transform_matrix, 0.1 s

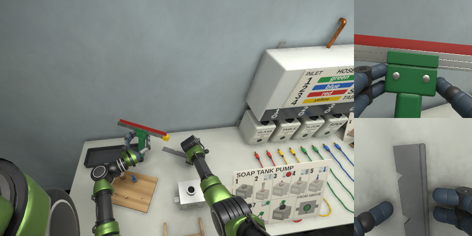R 624 57 802, -1 0 -100, -99 10 0, 42, tips 0 -30 129, 12 29 130, -12 29 130. L 549 307 1025, 99 -8 8, -8 -100 0, 53, tips 0 33 144, 12 -38 146, -12 -38 147. Base. Camera 111 21 1689, 66 16 -73, 24 -97 0
right matrix: -0.101 -0.995 -0.005 0.624 -0.995 0.101 -0.004 0.057 0.004 0.005 -1.000 0.802; gripper: 0.042; thumb: 0.000 -0.030 0.129; index: 0.012 0.029 0.130; middle: -0.012 0.029 0.130
left matrix: -0.080 -0.078 0.994 0.549 0.008 -0.997 -0.078 0.307 0.997 0.002 0.080 1.025; gripper: 0.053; thumb: 0.000 0.033 0.144; index: 0.012 -0.038 0.146; middle: -0.012 -0.038 0.147
base: 0.000 0.000 0.000

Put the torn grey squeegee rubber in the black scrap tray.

right matrix: -0.101 -0.995 -0.004 0.625 -0.995 0.101 -0.003 0.057 0.003 0.003 -1.000 0.799; gripper: 0.033; thumb: 0.000 -0.025 0.129; index: 0.012 0.024 0.130; middle: -0.012 0.024 0.130
left matrix: -0.080 -0.079 0.994 0.549 0.008 -0.997 -0.078 0.307 0.997 0.001 0.080 1.025; gripper: 0.038; thumb: 0.000 0.000 0.132; index: 0.012 -0.010 0.140; middle: -0.012 -0.009 0.139
